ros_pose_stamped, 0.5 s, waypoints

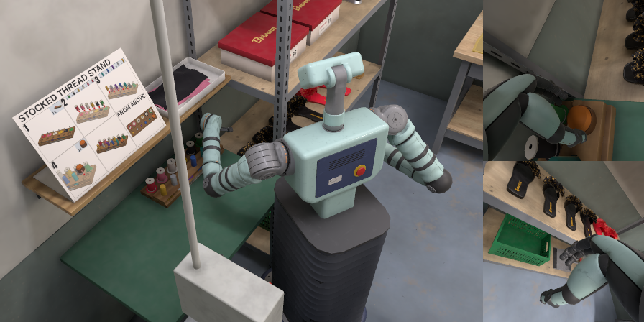R 223 -300 9, 0 0 -100, 100 1 0, 55, tips 13 5 105, 18 73 105, 3 73 106. L 571 212 81, 0 -1 -100, -98 22 0, 55, tips 12 -5 104, 18 -73 106, 3 -73 106. Base. Camera -938 770 1544, 64 -30 -71, -44 -90 -2
right_pose: {position: {x: 0.2233, y: -0.2999, z: 0.0089}, orientation: {x: -0.705, y: -0.709, z: 0.000, w: 0.000}}
right_gripper: {position: 0.0554}
right_thumb: {thumb_x: 0.0128, thumb_y: 0.0053, thumb_z: 0.1047}
right_index: {index_x: 0.0178, index_y: 0.0733, index_z: 0.1054}
right_middle: {middle_x: 0.0034, middle_y: 0.0733, middle_z: 0.1056}
left_pose: {position: {x: 0.5711, y: 0.2121, z: 0.0815}, orientation: {x: 0.626, y: -0.779, z: 0.003, w: 0.001}}
left_gripper: {position: 0.0547}
left_thumb: {thumb_x: 0.0125, thumb_y: -0.0054, thumb_z: 0.1045}
left_index: {index_x: 0.0178, index_y: -0.0729, index_z: 0.1057}
left_middle: {middle_x: 0.0035, middle_y: -0.0726, middle_z: 0.1057}
base: {forward: 0.0000, left: 0.0000, turn_left: 0.000}

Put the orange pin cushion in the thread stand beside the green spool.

right_pose: {position: {x: 0.2227, y: -0.2998, z: 0.0091}, orientation: {x: -0.705, y: -0.709, z: -0.003, w: 0.000}}
right_gripper: {position: 0.0558}
right_thumb: {thumb_x: 0.0129, thumb_y: 0.0051, thumb_z: 0.1046}
right_index: {index_x: 0.0178, index_y: 0.0740, index_z: 0.1054}
right_middle: {middle_x: 0.0034, middle_y: 0.0735, middle_z: 0.1056}
left_pose: {position: {x: 0.5334, y: 0.2276, z: 0.1137}, orientation: {x: 0.679, y: -0.734, z: 0.003, w: 0.001}}
left_gripper: {position: 0.0596}
left_thumb: {thumb_x: 0.0125, thumb_y: -0.0034, thumb_z: 0.1045}
left_index: {index_x: 0.0178, index_y: -0.0759, index_z: 0.1057}
left_middle: {middle_x: 0.0035, middle_y: -0.0756, middle_z: 0.1057}
base: {forward: 0.0001, left: -0.0002, turn_left: 0.000}
